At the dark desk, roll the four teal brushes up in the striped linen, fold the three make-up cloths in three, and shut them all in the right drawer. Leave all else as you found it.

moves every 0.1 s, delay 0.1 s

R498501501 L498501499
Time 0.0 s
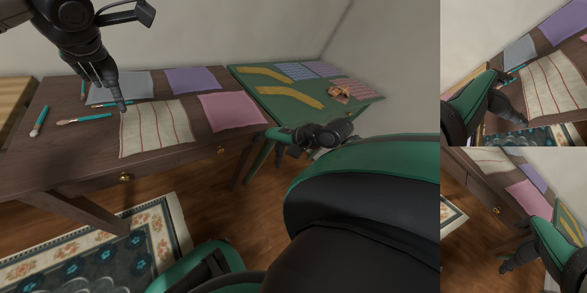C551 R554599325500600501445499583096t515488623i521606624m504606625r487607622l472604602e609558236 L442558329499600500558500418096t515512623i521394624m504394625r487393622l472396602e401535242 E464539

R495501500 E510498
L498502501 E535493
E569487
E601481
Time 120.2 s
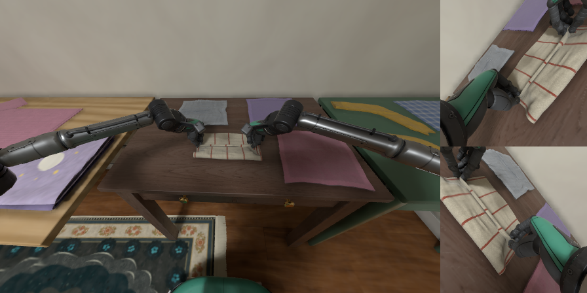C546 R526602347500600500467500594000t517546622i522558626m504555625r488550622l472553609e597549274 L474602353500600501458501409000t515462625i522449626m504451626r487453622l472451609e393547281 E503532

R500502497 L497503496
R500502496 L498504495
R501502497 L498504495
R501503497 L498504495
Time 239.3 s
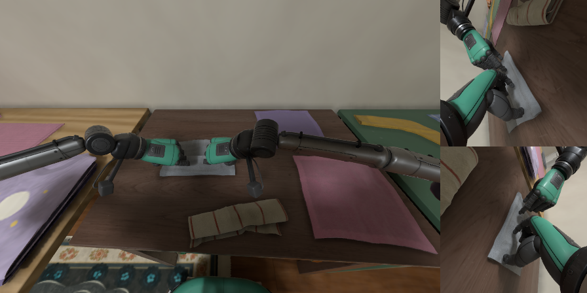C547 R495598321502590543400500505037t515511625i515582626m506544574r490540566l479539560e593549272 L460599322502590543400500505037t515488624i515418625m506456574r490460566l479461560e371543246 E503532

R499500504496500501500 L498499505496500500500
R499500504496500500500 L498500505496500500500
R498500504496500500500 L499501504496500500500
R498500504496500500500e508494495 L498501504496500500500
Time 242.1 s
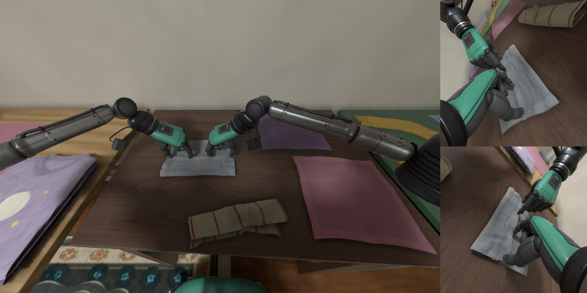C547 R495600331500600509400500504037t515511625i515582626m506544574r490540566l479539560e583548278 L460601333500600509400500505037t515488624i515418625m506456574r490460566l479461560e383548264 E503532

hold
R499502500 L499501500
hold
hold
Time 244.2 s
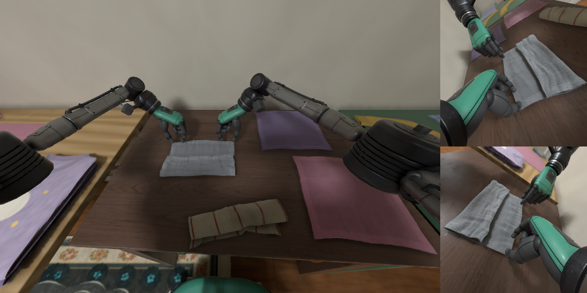C547 R502599350499599485400500506017t515524624i515569626m506543574r490540566l479539560e563547285 L454600352500599484400499496015t515474624i515432625m506457574r490460566l478461559e402549281 E503532

R500500499500500499500 L500501499500500500500
hold
R499501499
hold
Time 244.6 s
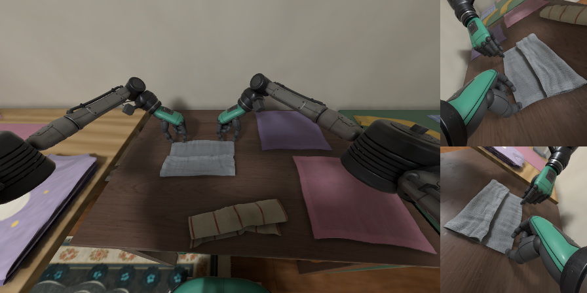C547 R502599351499599485400500507017t515524624i515569626m506543574r490540566l479539560e562547286 L454600352499599485400499496017t515476624i515431625m506457574r490460566l478461560e403549282 E503532

hold
R499502499 L498503499
R499504499500499501500 L498505499500500499500
R499506499 L498506499500500498500
R498506499500499501500 L499506500
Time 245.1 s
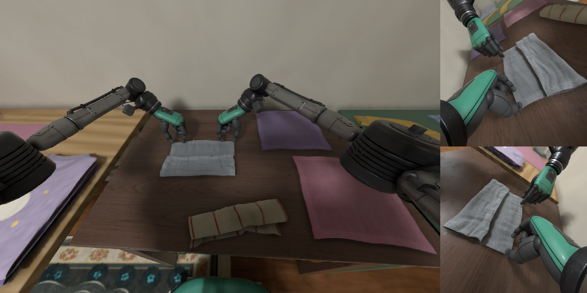C547 R502600351499599485400500506017t515524624i515569626m506543574r490540566l479539560e562548286 L454601352499599485400499496017t515476624i515431625m506457574r490460566l478461560e403549282 E503532

R498506500501499501500 L498506500500500499500
R498505499 L498506499500500499500
R499504499500500501500 L498504499
hold
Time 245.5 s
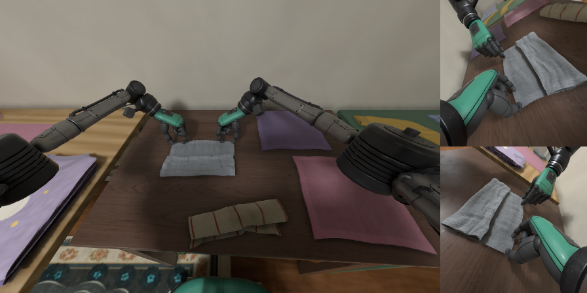C547 R501602351497599485400498505017t515524624i515569626m506543574r490540566l479539560e561549285 L454603353501599485400501496017t515476624i515431625m506457574r490460566l478461560e403550282 E503532

L499502499
hold
Li499499500
hold
R499502499 L499503499
R499503499
hold
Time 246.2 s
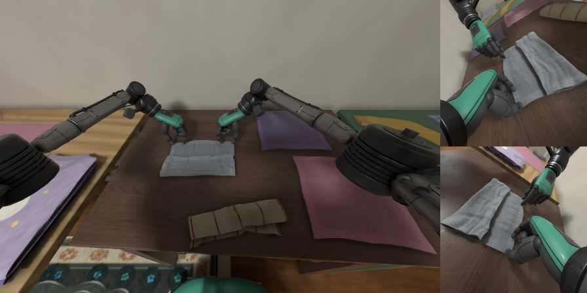C547 R501603351497599485400497505017t515524624i515569626m506543574r490540566l479539560e561549286 L454603353501599485400501496017t515476624i515431625m506457574r490460566l478461560e403551282 E503532

hold
R498502499t500503500i499497500 L500503499t500497500i500503500
R497502499t500505500i500495500 L502503499t500495500i500505500
R496502499i500494500 L503503499i500505500
R496502499t500505500i501494500 L503503499t500495500i501506500e511495508
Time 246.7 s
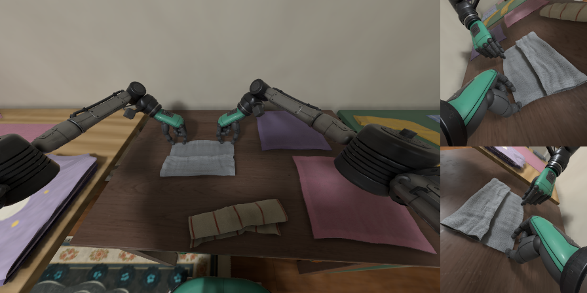C547 R501603351497599485400497505014t515526624i515567626m506543574r490540566l479539560e560550286 L454603353501599485400501496015t515474624i515433626m506457574r490460566l478461560e404551282 E503532

R495502499t500505500i501494500e504498500 L502503499t500496500i501506500
R495502499i501494500 L502503499t500496500i501505500
R495502500t500505500i501494500 L502503499t499496500i500506500
R495502500t499505500i500494500 L503503499t499495500i500506500
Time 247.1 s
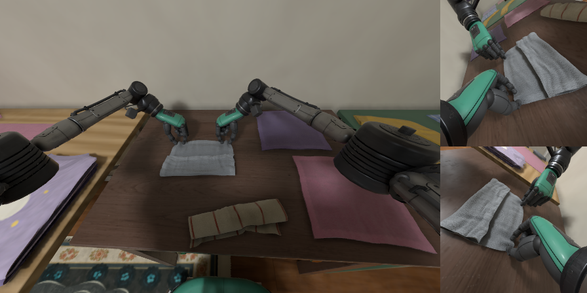C547 R500603351497599485400497505006t515531625i516560626m506543574r490540566l479539560e560548286 L455603353501599485400501496007t516469624i516439626m506457574r490460566l478461560e404550282 E503532

R496502499t499505500i500494500 L503503499t499495500i500506500
R496502499t499506499i500494499 L502503499t500495500i501506500
Rt500506500i501493499 L501503499t500495500i501506499
Rt500506499i501493498 Lt500494500i501507499
